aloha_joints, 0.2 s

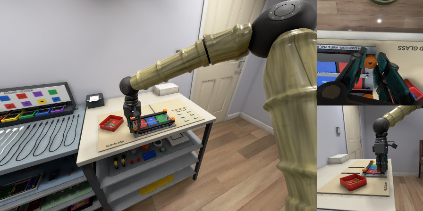R joints 134 12 56 106 -50 -63 64, 633 98 63, 0 0 -100, -10 99 0, 25. Torso joints 401. Camera 140 -5 475, 87 -4 -50, -5 -100 0
[2.336, 0.217, 0.976, 1.843, -0.867, -1.104, 1.113, 0.22, 0.401]

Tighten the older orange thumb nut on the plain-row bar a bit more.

[2.386, 0.185, 0.919, 1.841, -0.799, -1.061, 1.394, 0.13, 0.400]
